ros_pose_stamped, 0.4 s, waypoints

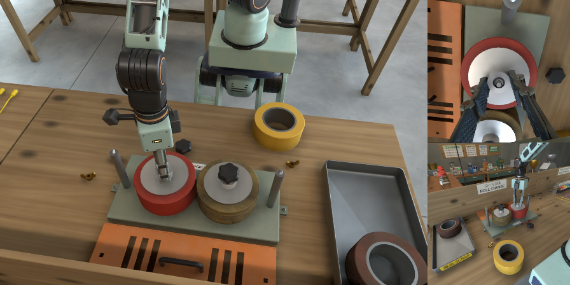R 524 -145 136, 1 0 -100, -92 -38 -1, 38. Base. Camera 909 30 729, -63 -9 -77, -15 99 1
pose: {position: {x: 0.5235, y: -0.1446, z: 0.1364}, orientation: {x: -0.831, y: 0.556, z: -0.005, w: 0.000}}
gripper: {position: 0.0376}
base: {forward: 0.0000, left: 0.0000, turn_left: 0.000}

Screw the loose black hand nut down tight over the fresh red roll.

pose: {position: {x: 0.5235, y: -0.1446, z: 0.1395}, orientation: {x: -0.831, y: 0.556, z: -0.005, w: 0.001}}
gripper: {position: 0.0535}
base: {forward: 0.0000, left: 0.0001, turn_left: 0.000}
